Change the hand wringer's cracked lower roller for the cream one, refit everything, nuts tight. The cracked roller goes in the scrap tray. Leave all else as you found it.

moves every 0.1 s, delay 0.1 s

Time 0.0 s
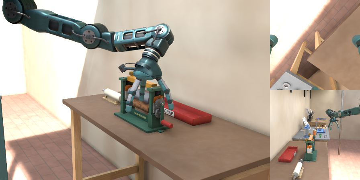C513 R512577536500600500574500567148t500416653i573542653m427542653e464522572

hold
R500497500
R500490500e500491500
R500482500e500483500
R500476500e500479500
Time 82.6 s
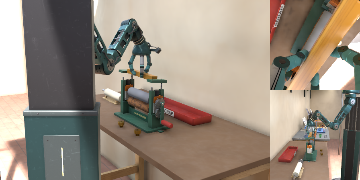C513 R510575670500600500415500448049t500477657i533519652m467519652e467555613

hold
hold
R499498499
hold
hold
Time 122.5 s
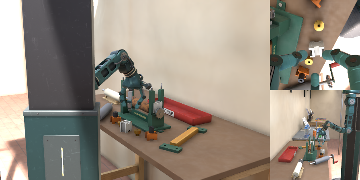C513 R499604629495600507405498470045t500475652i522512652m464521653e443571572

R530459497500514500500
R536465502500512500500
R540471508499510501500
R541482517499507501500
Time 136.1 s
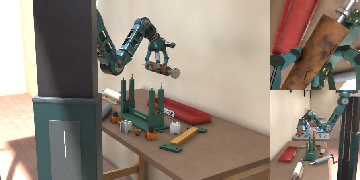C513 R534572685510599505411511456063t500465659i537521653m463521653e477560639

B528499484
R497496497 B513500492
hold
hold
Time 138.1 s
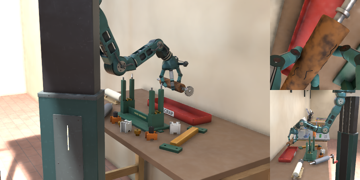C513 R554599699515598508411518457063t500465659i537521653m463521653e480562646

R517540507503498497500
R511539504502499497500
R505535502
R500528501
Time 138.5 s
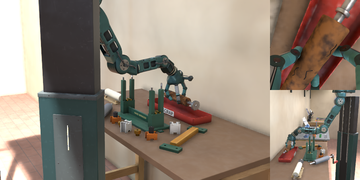C513 R561619702518598511413521455063t500465659i537521653m463521653e483560647

R499519500
R499513500
R500508500
R499503500
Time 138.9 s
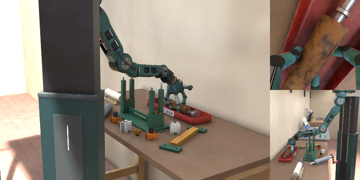C513 R561630702519598512414522455063t500465659i537521653m463521653e485559648

hold
hold
hold
hold
Rt500497498i521512500m478512500
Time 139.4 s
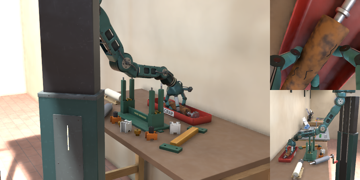C513 R561631702519597512414522455063t500465659i537521653m463521653e485558649

Rt500471496i530517498m470517498
Rt500473495i530517497m470517497
Rt500469494i530517492m471517492
R499505499t500488495i505503498m496503498
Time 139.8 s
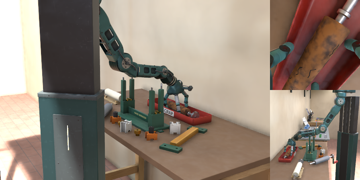C513 R561630702519597512414523455118t500443655i563536652m437536652e485558649

Rt500490496i493496501m507496501
R501500500t500491498i480489504m514492504
Rm510494503
R501502500t500493499
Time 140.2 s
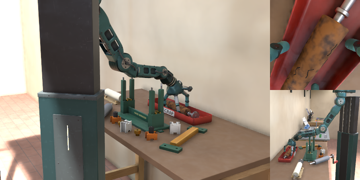C513 R561630702519597512414523455115t500438651i557533652m440535652e485558649

Rt500493498i495497500
Rt500493499
Rt500494499m501499500
Rt500494499i498499500
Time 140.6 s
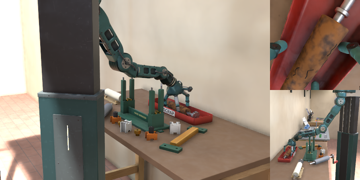C513 R561631702519597512414523455109t500434650i550529653m443533653e485558649

Rt500493498i505503500
Ri507504500
Rt500493498
Ri511506498
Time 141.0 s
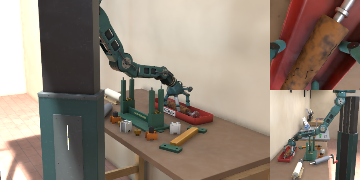C513 R561631702519597512414523455112t500432649i552530654m443533653e485558649

Rt500492498i514508496
Rt500492498i517510495
R499500499500500500500i518510494
Rt500491498i516509494
R499501499i513507495
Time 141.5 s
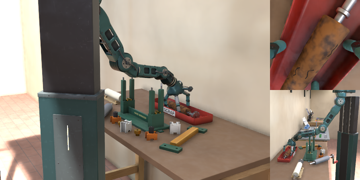C513 R562631702519597512414523454117t500433648i559534652m443533653e485558649

hold
hold
hold
R500499500t500491499
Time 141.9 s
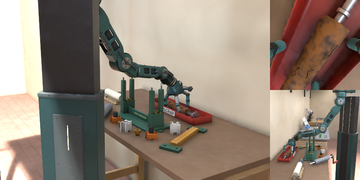C513 R562631702520597512414523454120t500433648i564537650m443533653e485558649

R500489500t500496500i503502499
R500477500t500501500i499500500
R500469500t500502502i497498502m497502500
R497466501t500499504i496498503m495503500
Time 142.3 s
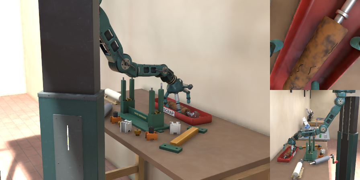C513 R561626702519597512414523454126t500429647i568539649m443533653e484559648

R488470505499500501500i497498503
R478477510t500498503
R469486514498499502500
R463494517497498503500
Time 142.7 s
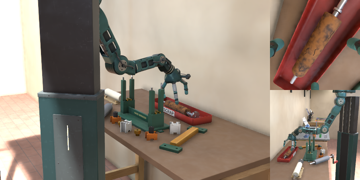C513 R556613704519598512414522455127t500428651i563537652m439535653e480561647

R459498519498498503500i499499500
R456502520499498502500
R456504520499498502500
R458505518
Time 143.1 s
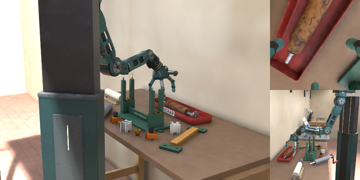C513 R539612712515598509414518452126t500428652i562536652m439535653e472563648

R467507515499499502500
R478509510
R489506505
hold
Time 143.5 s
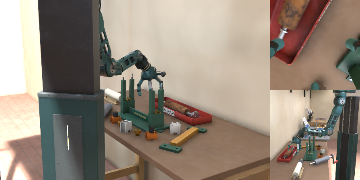C513 R524615718513599508415515450126t500428652i562536652m439535653e467564649

hold
hold
B504500497
B517500488
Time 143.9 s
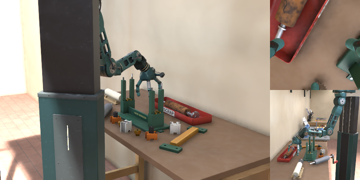C513 R523616719513599508415515450126t500428652i562536652m439535653e467564649

B531499477
B537499471
B532499476
B519500486
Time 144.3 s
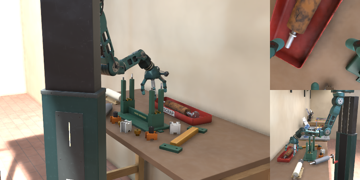C513 R532615725513599508412515455126t500428652i562536652m439535653e472564658

hold
hold
hold
hold
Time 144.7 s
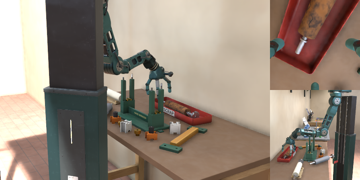C513 R537616727513599507411515457126t500428652i562536652m439535653e474564662

hold
hold
hold
hold
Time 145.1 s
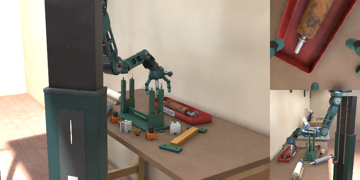C513 R536616728513599507411515457126t500428652i562536652m439535653e474564662

hold
R487499507
R475501516499499502500
R463500523497497505500
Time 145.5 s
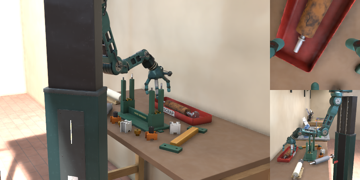C513 R534615728513599507411515457126t500428652i562536652m439535653e473565663

R456499526496495506500
R452499526497495505500
R452499526498497504500
R451499527498499503500
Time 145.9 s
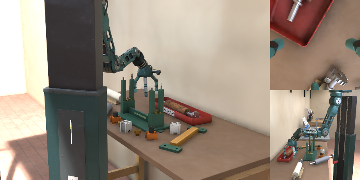C513 R516615739506600503413507451126t500428652i562536652m439535653e470563668

R452499527499499502500
R452500527499499502500
R452500527499499502500
R452501526499499502500
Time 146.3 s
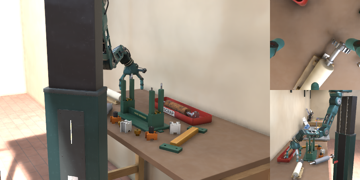C513 R495615751503600501414503450126t500428652i562536652m439535653e464560676

R453502526
R462504521500499502500
R472505515
R486504508
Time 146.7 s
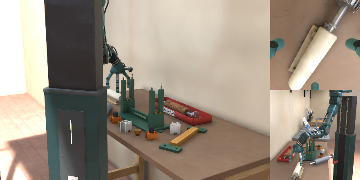C513 R475616761501600500414501448126t500428652i562536652m439535653e457555686

hold
hold
hold
hold
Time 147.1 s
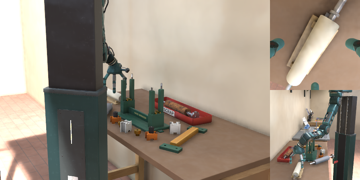C513 R471617763500600500414500448126t500428652i562536652m439535653e456553688

R500500500
R500504500
R500510500
R500517500499500500500
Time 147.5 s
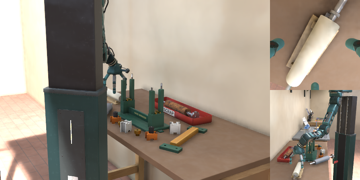C513 R471618763500600500415500448126t500428652i562536652m439535653e456553688

R500522500
R500522500
R500518500
R500510500
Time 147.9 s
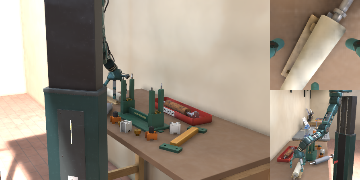C513 R471627763500600499415500448126t500428652i562536652m439535653e456551691

R500504500
hold
hold
Rt500511500i492495500m510494499
Rt500535500i474485500m525486500
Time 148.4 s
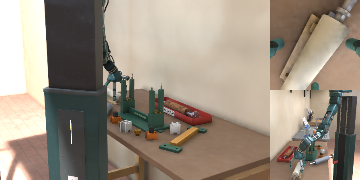C513 R471629763500600500415500448126t500428652i562536652m439535653e456550692

Rt500536503m524486500
Rt500531503i481489500m517490500
Rt500528500
Rt500530496i492495500m508496499
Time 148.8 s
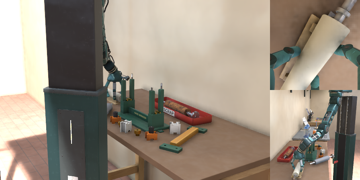C513 R471629763500600499415500448069t500463655i539523653m461523653e456550692

Rt500535491i488493499m511494498
Rt500539487i484491497m515491496
Ri481489495m518489495
Ri477487493m522488493
